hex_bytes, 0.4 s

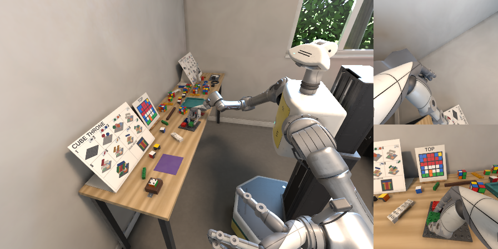R -9 663 990, -36 77 -53, -81 2 58, 14, tips 15 29 134, 17 69 135, 7 48 68, -11 46 60. L 70 383 204, -77 -5 64, 64 -12 76, 104, tips 9 10 133, 25 -112 135, 6 -113 135, -11 -113 131. Base. Camera 711, -4 56 82, 100 7 0

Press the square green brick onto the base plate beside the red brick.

7B87FF855800800800FFF8027FD80C8008008008008008008008008008028057FF800800800000800800800800800800800800800800800800800800800
